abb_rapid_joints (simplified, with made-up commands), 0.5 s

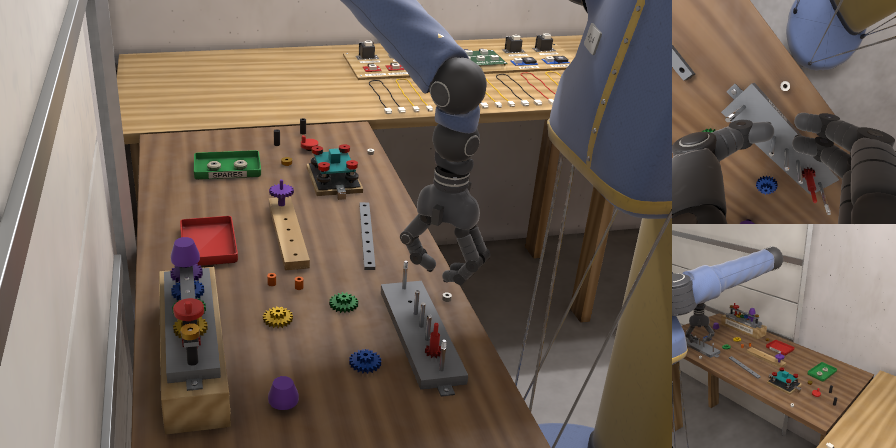R joints 100 4 -113 127 -67 -6 73, 453 98 86, 1 0 -100, -73 69 -1, 22, tips 0 -23 159, 15 21 160, -15 21 160. Torso joints 794. Base. Camera 884 1310 915, -17 -85 -50, -98 18 2
MoveAbsJ [99.7,4.2,-113.2,127.4,-67.0,-6.2,73.3], v10, fine, tool0;
g_MoveTo 22.4;
Set_thumb [0.0,-23.4,158.9];
Set_index [15.2,21.5,159.9];
Set_middle [-15.2,21.4,159.9];
Set_torso [794.0];
Set_base [0.0,0.0,0.0];

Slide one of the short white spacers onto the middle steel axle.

MoveAbsJ [93.8,6.2,-116.8,129.3,-67.1,-13.5,105.9], v150, fine, tool0;
g_MoveTo 25.4;
Set_thumb [0.0,-24.7,159.0];
Set_index [15.2,23.3,159.9];
Set_middle [-15.2,23.2,160.0];
